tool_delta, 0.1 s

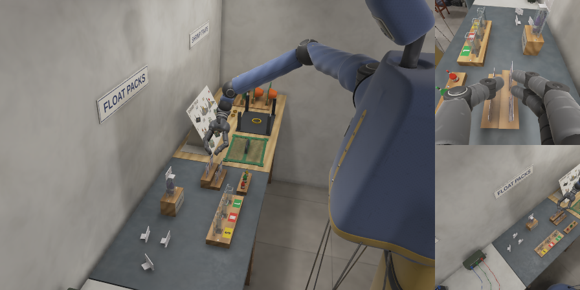R 7 940 1571, -21 63 -74, -96 -1 27, 12, tips 0 -17 176, 15 16 178, -15 17 178. Base. Camera 1103, 1 50 87, 100 -3 0

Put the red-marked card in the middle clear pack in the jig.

R478520480500499500501t500499501i500500500m500500500 B500500500
